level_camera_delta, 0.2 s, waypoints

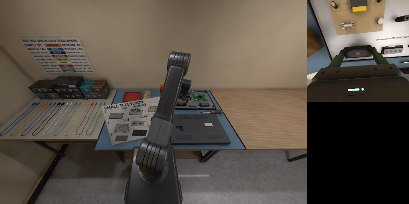R 269 712 692, 0 100 0, 100 0 -3, 87. Base. Head 0 45. Camera 757, 0 71 71, 100 0 0

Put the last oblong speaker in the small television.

R500503500500500500515 B500500500
